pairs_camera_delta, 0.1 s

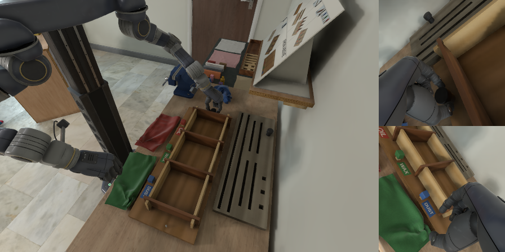R -258 157 610, 4 67 74, 99 -15 8, 22, tips 15 21 124, 15 73 126, 6 43 74, -10 41 66, -22 39 59. L 127 -80 982, 0 68 73, -94 -25 23, 15, tips 17 -26 124, 15 -68 125, 7 -44 69, -9 -41 62, -22 -41 56. Base. Camera 720, 1 -68 -74

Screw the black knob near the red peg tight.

R: position x=+0 y=+0 z=+0 grip=+1 thumb thumb_x=+0 thumb_y=+0 thumb_z=+0 index index_x=+0 index_y=+0 index_z=+0 middle middle_x=+0 middle_y=+0 middle_z=+0 ring ring_x=+0 ring_y=+0 ring_z=+0 little little_x=+0 little_y=+0 little_z=+0 | L: position x=+0 y=+0 z=+0 grip=-15 thumb thumb_x=-3 thumb_y=-14 thumb_z=-3 index index_x=+2 index_y=+14 index_z=-3 middle middle_x=+0 middle_y=+0 middle_z=+0 ring ring_x=+0 ring_y=+0 ring_z=+0 little little_x=+0 little_y=+0 little_z=-1 | base forward=+0 left=+0 turn_left=+0.0
